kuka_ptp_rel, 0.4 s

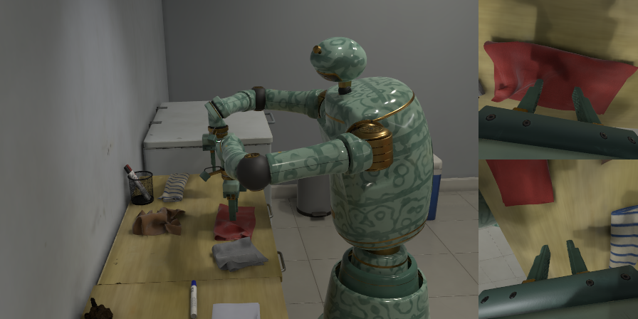R joints 103 43 -84 107 128 -117 13, 519 -193 864, -1 -1 -100, 100 -1 -1, 30. L joints 100 14 -95 98 116 -102 109, 479 9 787, -2 0 -100, -12 -99 0, 52. Torso joints 184. Base. Camera 497 1508 1482, -3 -94 -33, -100 4 -3

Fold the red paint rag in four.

L: PTP_REL {A1 -2.11, A2 0.13, A3 -0.64, A4 -0.85, A5 -2.70, A6 1.29, A7 -1.26}
